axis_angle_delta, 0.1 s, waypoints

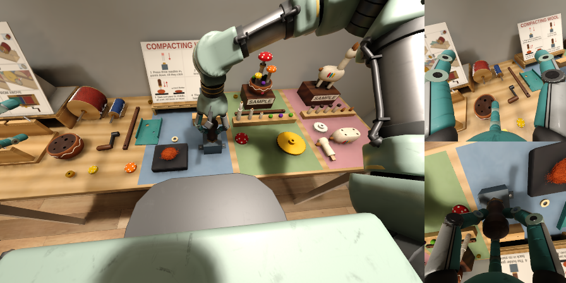R 421 -34 121, 0 0 -100, 66 75 0, 30, tips 0 -22 145, 20 11 146, -21 12 146. L 384 480 271, 95 -24 -20, -16 -92 35, 142, tips 0 82 147, 71 -41 147, -71 -41 147. Base. Head -5 55. Camera 96 -4 503, 57 -5 -82, -9 -100 0

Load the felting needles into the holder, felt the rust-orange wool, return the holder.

right position: 0.0 0.0 0.0; rotation: 0.00 0.00 -1.00 24.0; gripper: 1.6; thumb: 0.0 1.7 -0.8; index: -2.4 -1.2 -1.3; middle: 2.3 -1.3 -1.3
left position: 0.0 0.0 0.0; rotation: 0.78 -0.62 -0.13 0.1
base: 0.0 0.0 0.0
